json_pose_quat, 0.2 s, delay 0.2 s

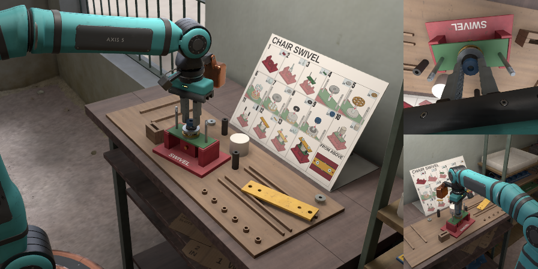R 518 -142 126, 0 0 -100, -25 97 0, 24. Camera -212 -989 757, 57 63 -52, 74 -67 0
{"arm": {"position": [0.518, -0.142, 0.126], "rotation": [0.001, -0.124, 0.992, -0.002], "gripper": 0.024}}

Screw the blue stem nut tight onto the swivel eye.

{"arm": {"position": [0.519, -0.141, 0.125], "rotation": [0.002, 0.341, 0.940, 0.002], "gripper": 0.014}}
